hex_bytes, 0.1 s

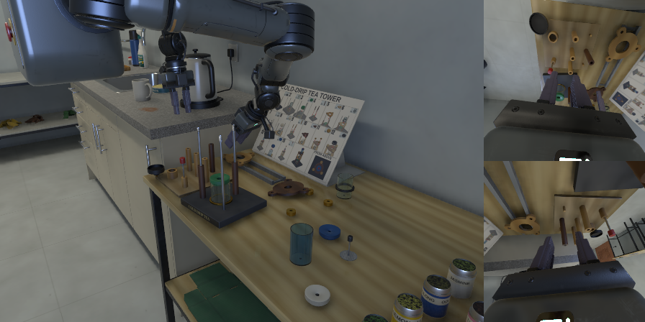R -33 400 1149, -48 79 37, -63 -1 -78, 43. L -202 306 1200, 8 99 -15, 88 0 48, 28. Base. Camera 1312, -1 38 93, 100 2 0

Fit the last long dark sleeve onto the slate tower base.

7727E08B97E67D17E08B1800800800800800800B3F800800800
